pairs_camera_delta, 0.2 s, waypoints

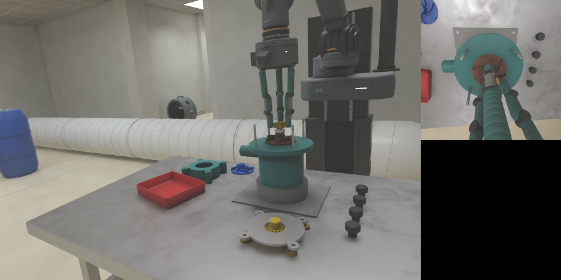R 178 -48 714, 10 97 24, 98 -14 16, 35. Camera 1104, -9 -97 -23

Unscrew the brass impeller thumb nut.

position x=-1 y=+0 z=+0 rotation rx=+2.6 ry=+25.8 rz=+6.6
